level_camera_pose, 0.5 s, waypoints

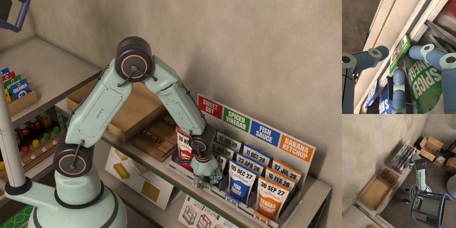R 119 1089 915, 10 99 11, 63 -15 76, 33, tips 0 -25 147, 21 12 146, -22 13 146. Base. Camera 1146, 0 64 77, 100 1 0
R530772479510599511563485576033t500500500i500500500m500500500 B500500500

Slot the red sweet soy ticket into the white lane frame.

R522757484509599511563486576033t500499500
